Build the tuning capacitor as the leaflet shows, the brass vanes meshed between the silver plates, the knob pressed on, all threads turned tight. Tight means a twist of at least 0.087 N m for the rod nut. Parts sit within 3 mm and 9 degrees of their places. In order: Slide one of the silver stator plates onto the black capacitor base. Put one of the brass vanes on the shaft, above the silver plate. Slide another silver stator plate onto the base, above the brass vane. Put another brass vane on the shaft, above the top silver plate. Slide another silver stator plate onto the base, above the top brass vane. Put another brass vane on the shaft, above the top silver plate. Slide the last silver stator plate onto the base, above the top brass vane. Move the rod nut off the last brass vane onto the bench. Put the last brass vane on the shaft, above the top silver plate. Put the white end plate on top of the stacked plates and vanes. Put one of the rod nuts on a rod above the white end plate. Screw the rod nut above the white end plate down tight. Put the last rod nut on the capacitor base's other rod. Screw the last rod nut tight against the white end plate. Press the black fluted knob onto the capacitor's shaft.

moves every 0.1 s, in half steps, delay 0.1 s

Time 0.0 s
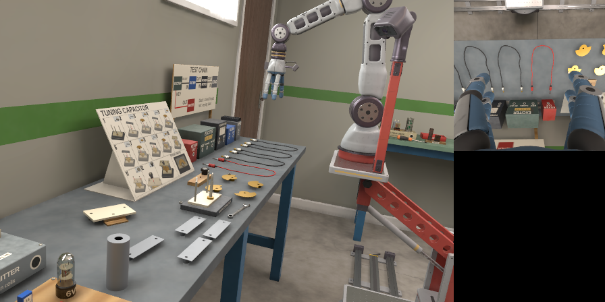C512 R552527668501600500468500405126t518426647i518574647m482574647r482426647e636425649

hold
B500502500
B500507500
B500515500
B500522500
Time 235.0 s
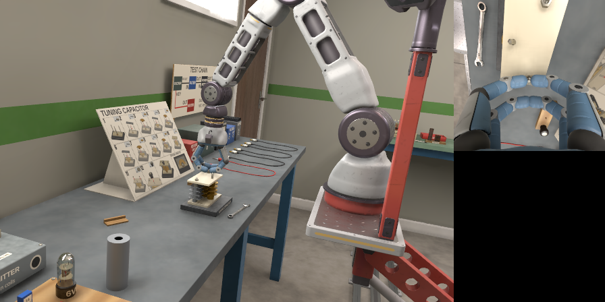C512 R493584556500600500401500512004t519490631i518510632m482505629r482494629e540443530

Ri501477483m500482487r500519487
Rt500515489i501476482m500481486r500519486
R500500500500502500500
R503500499500518500500t500516489i501475481m500480485r500521485
R506500499500534500500t500516488i501474480m500479484r500521484
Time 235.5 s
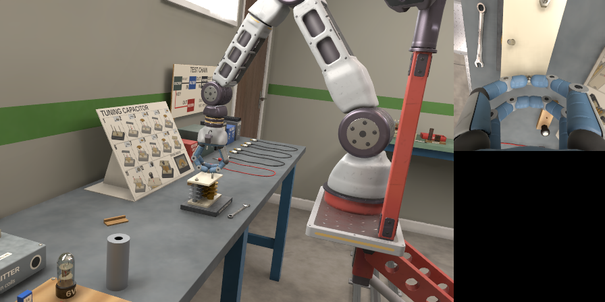C512 R494584556500600500401500514004t519490631i518510632m482505629r482494629e540443530

R508502498500550500500
R509502497500558500500t500517487i501473479m500478483r500522483
R508500496500554500500t500518486i501472478m500477482r500523482
R507500497500546500500i501472477r500523481
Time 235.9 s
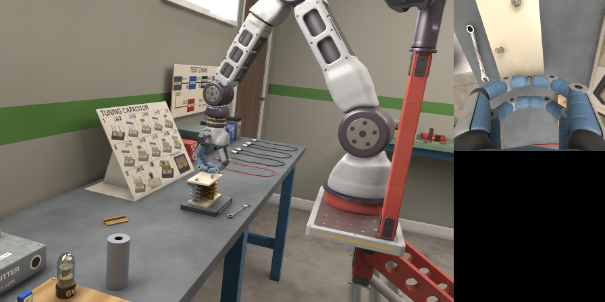C512 R495584556500600500413500549004t519490631i518510632m482505629r482494629e541443530

R504502498500530500500i501471476m500476481r500524481
R501502498500514500500t499519485i501471475m500476480r500525480
R501500498500506500500
Rt500520484i501470474m500475479r500526479
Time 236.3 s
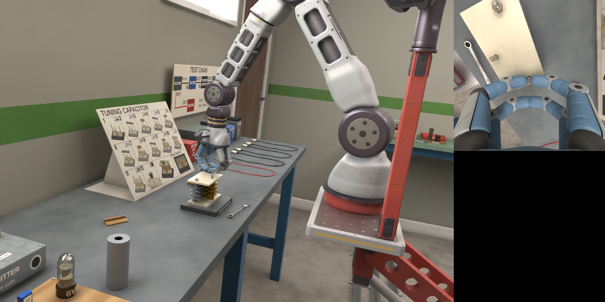C512 R496584555500600500423500564004t518490631i518510632m482505629r482494629e542442530

Ri501469473m500474478r500526478
hold
R500502500500502500500t500521483i501468472m500473477r500527477
R504502498500520500500
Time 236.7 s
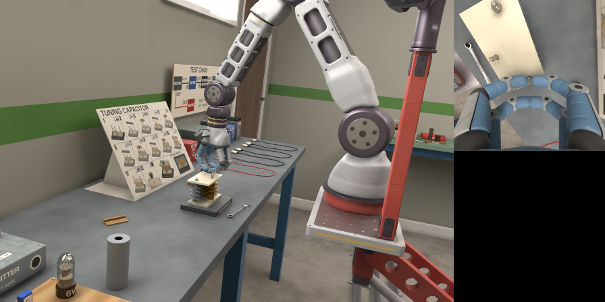C512 R496584556500600500424500564004t519490631i518510632m482505629r482495629e542442530

R505500496500540500500
R506502494500550500500
R504502493500550500500
R503502495500534500500
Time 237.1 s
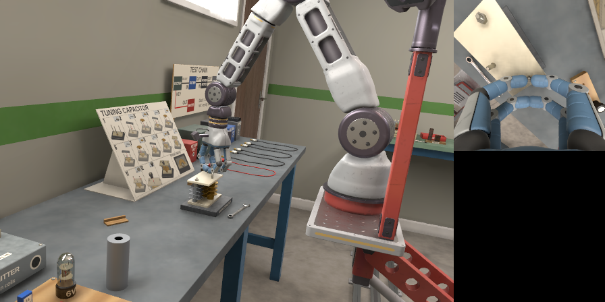C512 R497584555500600500444500583004t519490631i518510632m482504629r482494629e542442529

R501502498500518500500
Ri501468472
R500502500i501468472
Ri501468472
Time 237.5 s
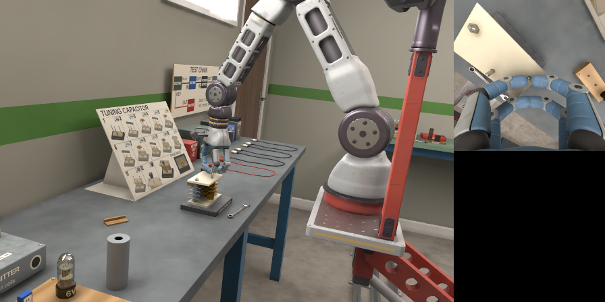C512 R497584554500600500454500589004t519490631i518510632m482504629r482494629e542442529

Ri501468472
R500502500500504500500i501468472
R502502497500522500500i501468472
R503502495500540500500i502468472
R503502492500550500500i502468472
R501502491500550500500i502468472
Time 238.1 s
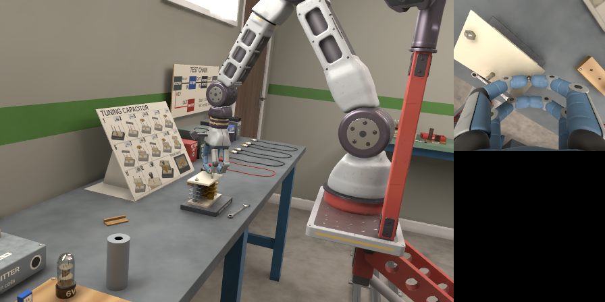C512 R497584553500600500467500595004t519490631i518510632m482504629r482494629e542442529

R502502494500536500500i502468472
R499502497500518500500i502468471
Ri502468471
R500502500i502468471
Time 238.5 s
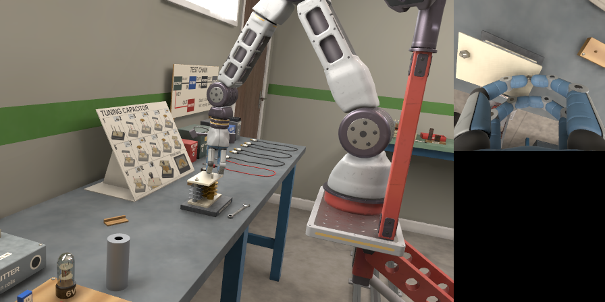C512 R497584552499600500492500600005t519490631i518511632m482504629r482494629e543441528

Ri502468471
Ri502468471
Rt500520484i502469474m500475479r500525479
Rt500516487i502474479m500479484r500521484
R500502500498498499500t500511492i502481487m500485490r500515490
R500502500498496499500t500504497i501493496m500494497r500506497
R500502500500496500500t500499500i500500501m500499500r500501500
Ri500501500m500501500r500499500
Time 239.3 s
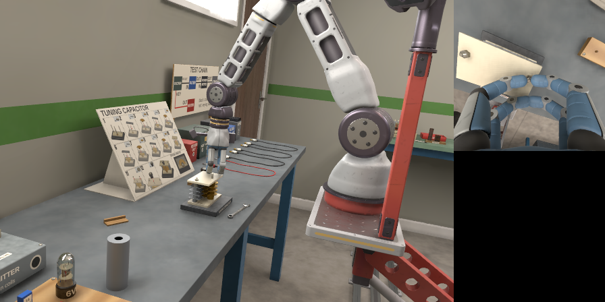C512 R497584552500600499491500600005t519490631i518510632m482504629r482494630e543441529

Rt500499500
Rt500498500i500502500m500500499r500500499
Rt500496500i500504500m500502499r500498499
Rt500494500i500508500m500508500r500493500
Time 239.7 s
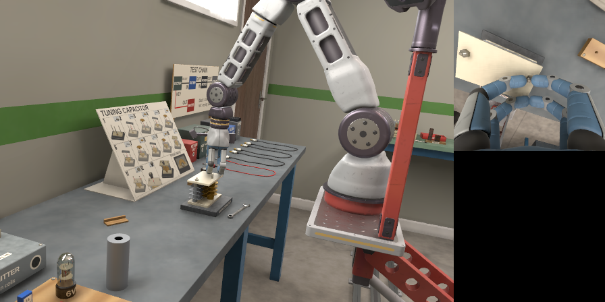C512 R498585552500600500490500600007t519489631i518511632m482506630r482492630e543441528

Rm500509500r500492500
Rt500498499i500503499m500508501
Ri500500499
R500496500
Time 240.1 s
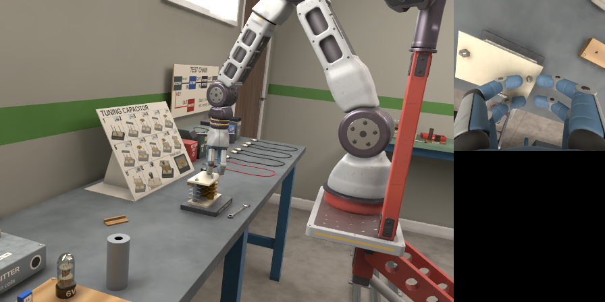C512 R498585552500600500490500599019t519483631i518518632m482514630r482485630e542442528

R500482500
R500464500
R501448503
R499440512t500499500i500501499m500502500r500498500
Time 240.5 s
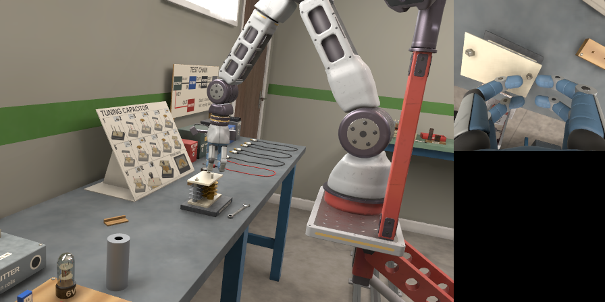C512 R498581552500600500490500599018t519483630i518517631m482516630r482484630e545440527

R497458537t500495500i500504499m500505500r500494500
R494486566t500492500i500508500m500509500r500491500
R494512592t500489500i500510500m500511500r500489500
R495524608t500491501i500509500m500509500r500491500
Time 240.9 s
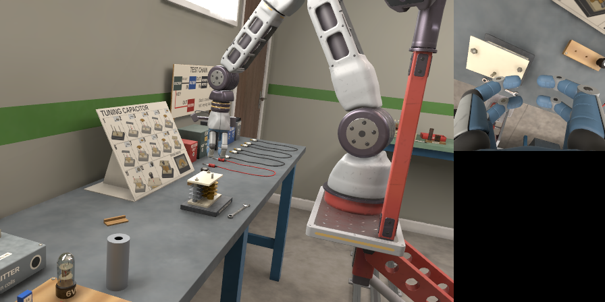C512 R497573560499600500490500599025t519479630i518520630m482520630r482480630e550438528

R493534614i500506500m500506500
R493540611t500498500
R492544608
R493544606503498499500
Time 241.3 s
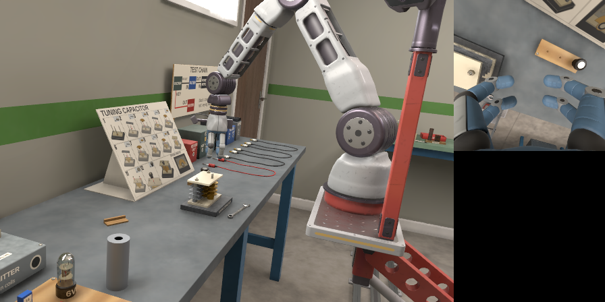C512 R495579583500600499490501599043t519470631i518529630m482529630r482471630e544446542

R494542602
R494538595
R495530572
R496520548
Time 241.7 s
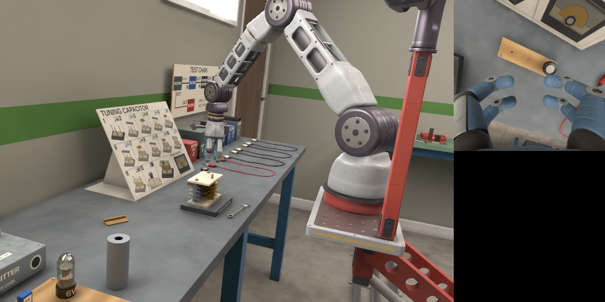C512 R494588604500600500489501599043t519470631i518529630m482529630r482471630e540457556

R498510528
R499506519
R499502509
R499504504
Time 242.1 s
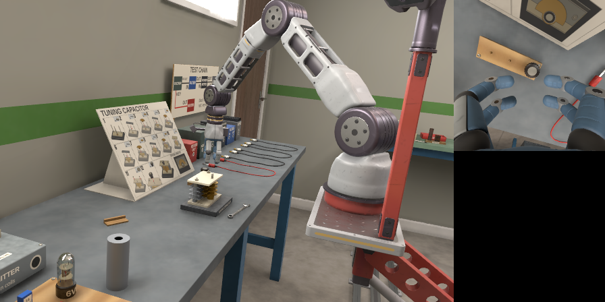C512 R493591612500600500489500599043t519470631i518529630m482529630r482471630e539462561

hold
R499502502
R500500500
R500500500
hold
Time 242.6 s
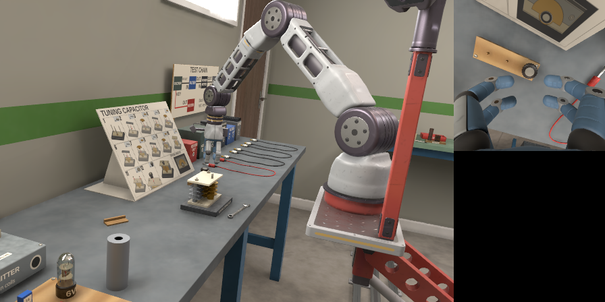C512 R493592612500600500489500599043t519470631i518529630m482529630r482471630e539462562

hold
R500512500
R499526502
R499538502
R499538502
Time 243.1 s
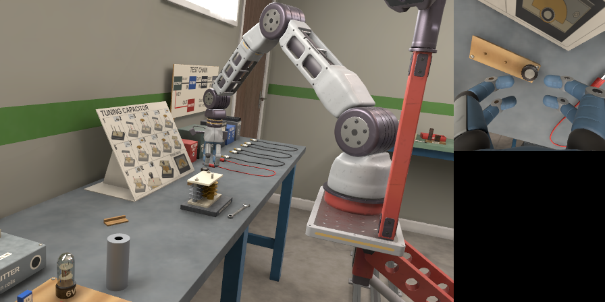C512 R493595613500600500489500599043t519470631i518529630m482529630r482471630e538464563

R499534502
R499524502
R500512500
hold
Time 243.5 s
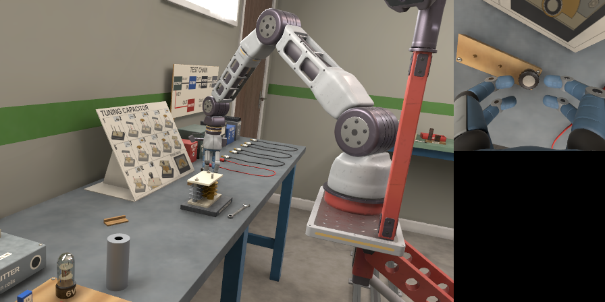C512 R493601613500600500489500599043t519470631i518529630m482529630r482471630e536468565

hold
R500500500t500504500i500499500m500498500r500501500
Rt500507500i500495500m500495500r500505500
hold
Ri500495500m500495500r500505500
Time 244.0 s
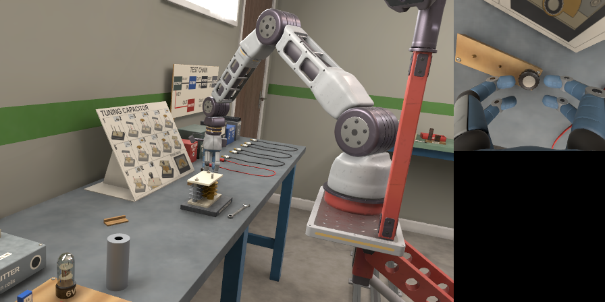C512 R493602613500600500489500599039t519474631i518528630m482528630r482472630e536468565

Ri500495500m500495500r500505500
Ri500495500m500495500r500504500
Rt500501500i500498500m500495500r500504500
Rt500497500i500501500m500495500r500504500
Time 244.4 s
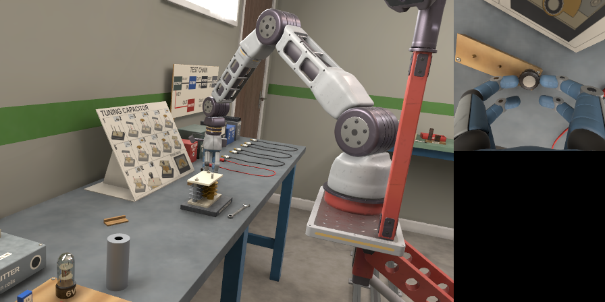C512 R493602613500600500489500599030t519477631i518523630m482522630r482478630e536468565

Rm500495500r500504500
Rm500495500r500504500
Rm500495500r500504500
Rm500495500r500504500
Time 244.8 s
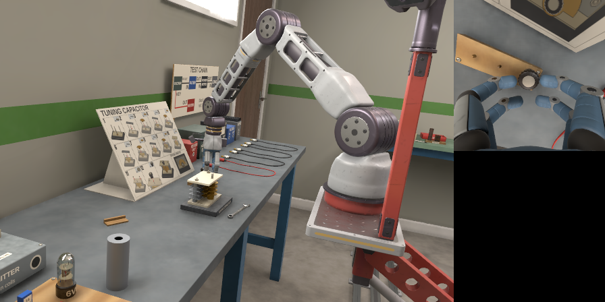C512 R493602613500600500489500599033t519474631i518524631m482516630r482482630e536468565

Rm500495500r500504500
Rm500495500r500504500
Rm500495500r500504500
Rm500495500r500504500
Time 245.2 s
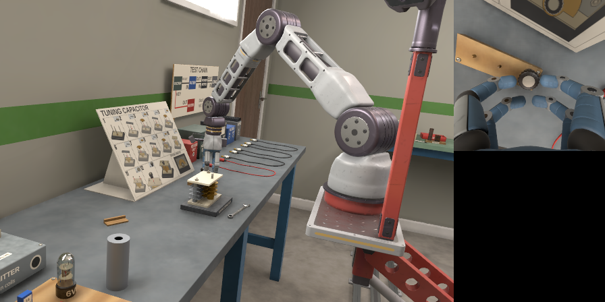C512 R493602613500600500489500599034t519474631i518524631m482511630r482487630e536468565

Rm500495500r500504500
Rr500504500
Rr500504500
Rr500505500
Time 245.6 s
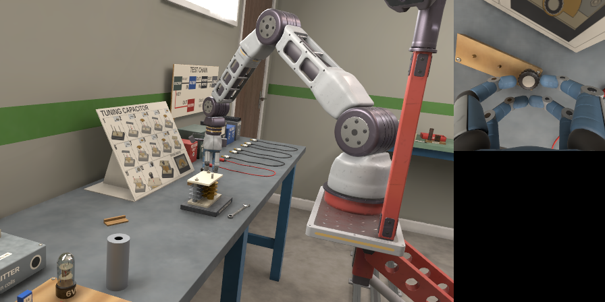C512 R493602613500600500489500599034t519474631i518524631m482506631r482491630e536468565

Rt500508499i500496499m500496498r500503498
Rt500513496i500488495m500488492r500510493
Rt500507500i500497500m500498499r500503499
Rt500506498i500494497m500494496r500506497
Rt500510495i500486493m500487491r500513492
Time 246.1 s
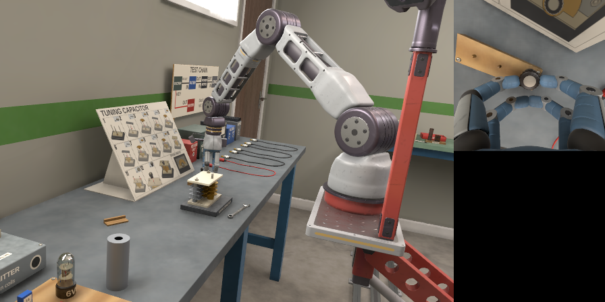C512 R493602613500600500489500599027t519480630i518523630m482504630r482493630e536468565

Rt500515492i500478488m500480485r500520486
hold
Ri500478489m500480485r500521486
Rt499515492m500480486
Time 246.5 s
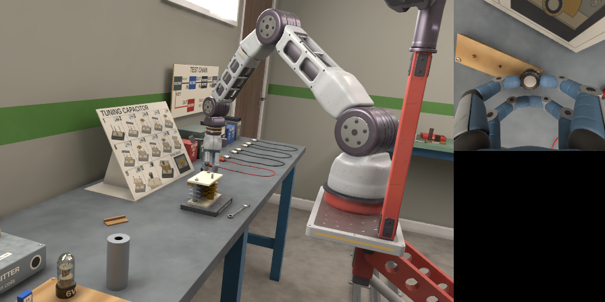C512 R493602613500600500489500599026t519481630i518523630m482504630r482494630e536468565

hold
hold
R500484500
R501468496
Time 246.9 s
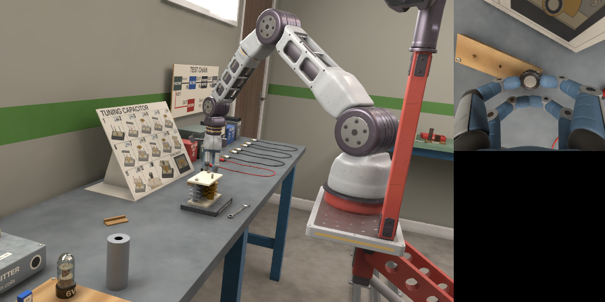C512 R493602613500600500489500599026t518481630i518523630m482504630r482494630e536468565

R502452475
R504446452
R506444427
R510450410
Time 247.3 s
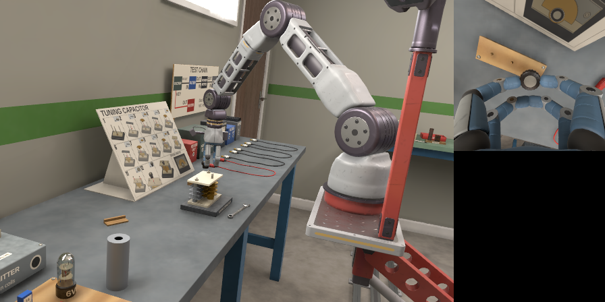C512 R493593608500600500489500599026t517481630i518523630m482504630r482494630e538461560

R511450401
R509452400
R509454400
R509456400
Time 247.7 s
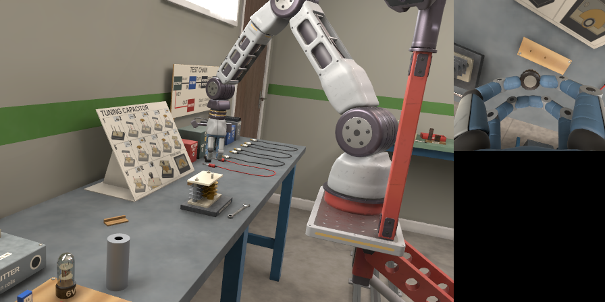C512 R495582588500600501489499599026t517481630i518523630m482504630r482494630e543448546

R512464397
R509476393
R510490391
R509500393
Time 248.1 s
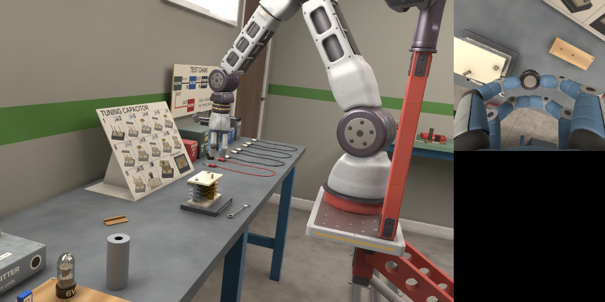C512 R498574566500600501489499599026t517481630i518523630m482504630r482494630e549439531

R509504400
R508504413
R506504437i499478489
R504504459i499478489
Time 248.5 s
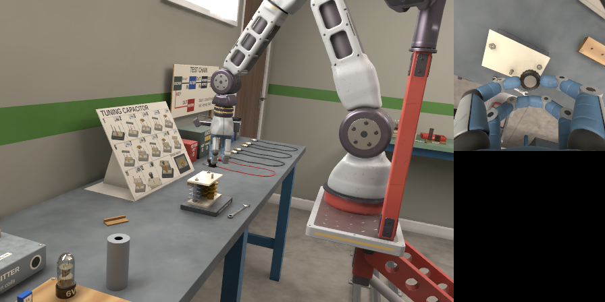C512 R500575545500600501489499599026t517481630i518523630m482504630r482494630e551435521

R503502478i499478489
R502500487497500501500i498478489
R500500493i498478489
R501500496i498478489
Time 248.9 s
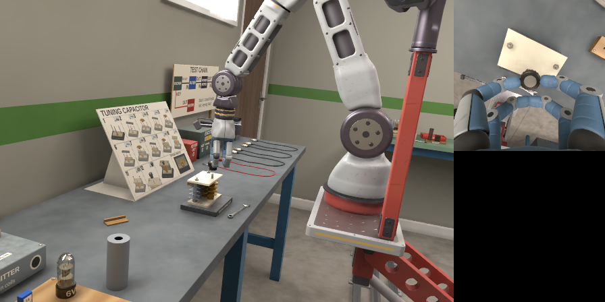C512 R501575539500600500489500599026t517481630i518523630m482504630r482494630e552435518

R499500497i498478489
Ri498478489
Ri498478489
Ri498478489
Ri498478489
Ri498478489
Ri498478489
Ri498478489
R501502498i498478489
R501508498i497478489
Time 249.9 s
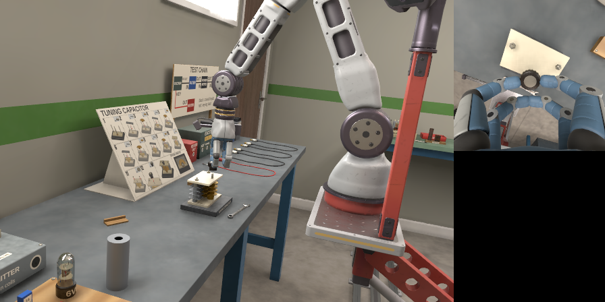C512 R501575538500600500489500599026t517481630i518523630m482504630r482494630e552435518

R501516498i497478489
R502520501i497478489
R502518501i497478489
R500514500i497478489
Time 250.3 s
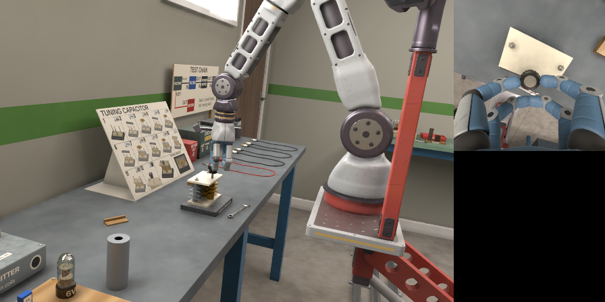C512 R501578538500600500489500599026t517481630i518523630m482504630r482494630e550436519

R501510498i497478489
R500506500i497478490
R500504500i497479490
Ri497478489
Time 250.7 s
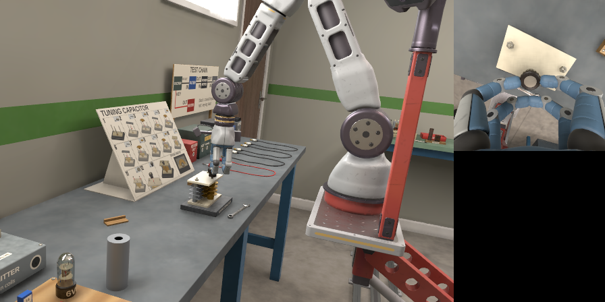C512 R501580538500600500489500599026t517481630i518523630m482504630r482494630e548437520

R500502500i497478489
Ri497478489
Ri497478490
Ri496478489
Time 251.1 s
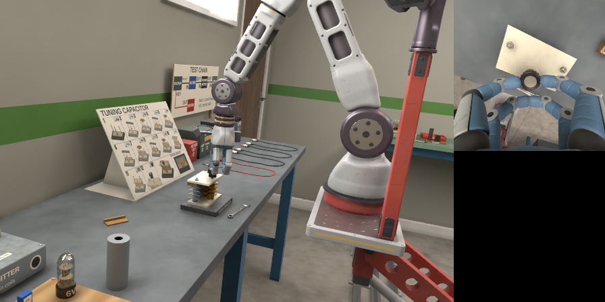C512 R501580538500600500489500599026t517481630i518523630m482504630r482494630e548437520

Ri496478489
R500502500t501517490i496474487m500477482r500523483
R500508500t501522485i497467479m500471474r500529475
R500514500t501523484i497466478m500470472r500530473
R500522500i497465477m500469471
R500528500t500523485r500531473
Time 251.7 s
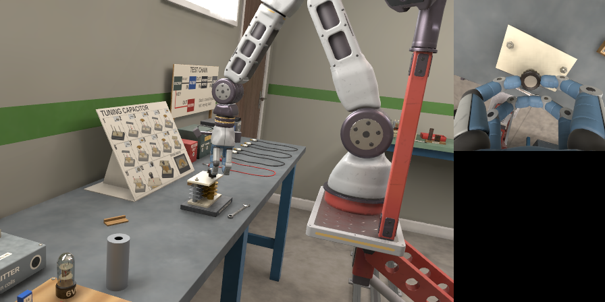C512 R501581538499600500489500599026t518482630i518523630m482504630r482494630e547437520

R500532500
R500534500
R500534500i500465480
R500530500499502494500i500466483
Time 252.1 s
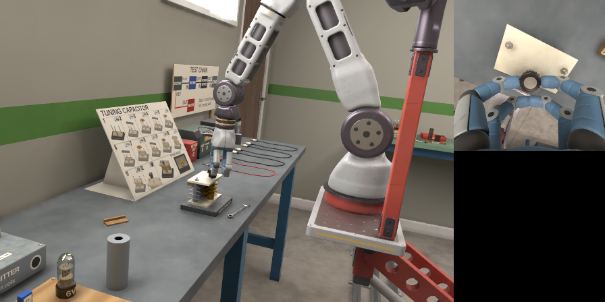C512 R501582538497600500489500599026t519482628i518523626m482504630r482494630e547437520

hold
hold
R500520500
R500512500
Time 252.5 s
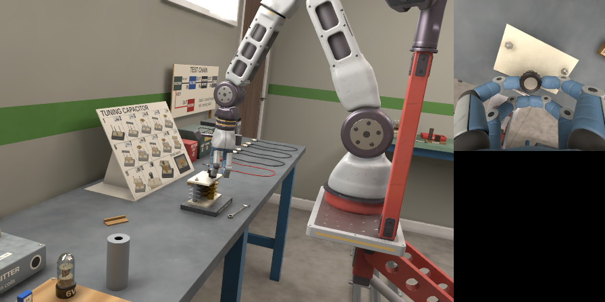C512 R501582538497600501489499599026t519482627i518524626m482504630r482494630e547437520

R500506500
R500500500
R500498500i500466480
R500498500
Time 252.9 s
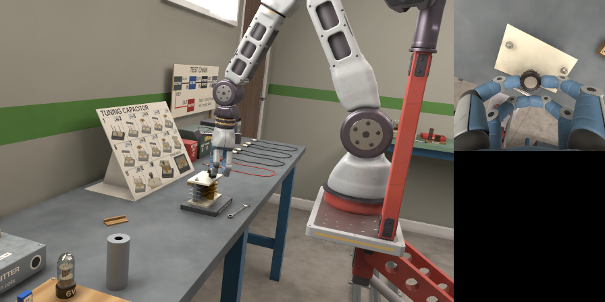C512 R501581538499600501489499599025t519482629i518523629m482504630r482494630e547437520

R500498500
hold
R500498500
Rt499523484i500465477
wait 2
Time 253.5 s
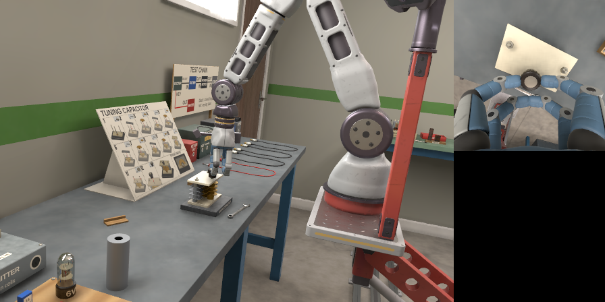C512 R501581538500600500489500599025t519482630i518523630m482504630r482494630e547437520

R500498500
hold
R500496500
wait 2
R500498500t500518488i500472484m500475480r500525481
R500500500t500507496i500489496m500490494r500510494
Rt500499500i500499500m500499500r500501500
R498498499i500500501m500501500r500499500
R500484500i500500501
R501466498t500500499i500501500m500500499r500500499
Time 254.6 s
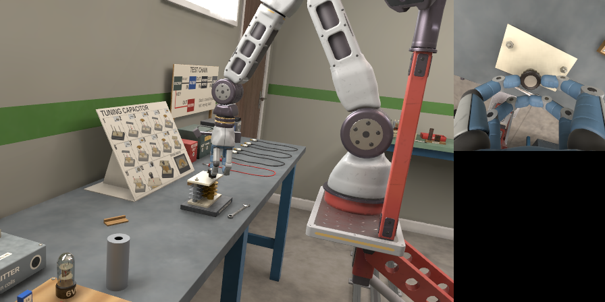C512 R501581538500600500489500599028t519480631i518525631m482506632r482493631e547437520

R511440495t500498499i500502499m500502499r500498499
R522424493t500495499i500506499m500507499r500492499
R530416491t499494500i500509502m500514499r500486500
R528422490t499493500i500511507m500519500r500483500
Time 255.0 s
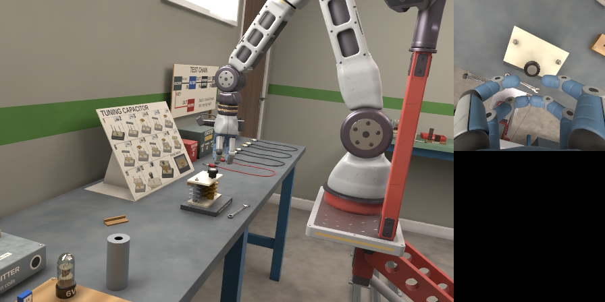C512 R503569537500600500489500599033t519478630i518527631m482508631r482490630e558432515

R523442491t500491501i500511511m500518500r500484500
R513464495t500490504i500509512m500516502r500486502
R507484497t500490509i500511510m500513507r500487507
Rt500491511i500511505m500513511r500487511
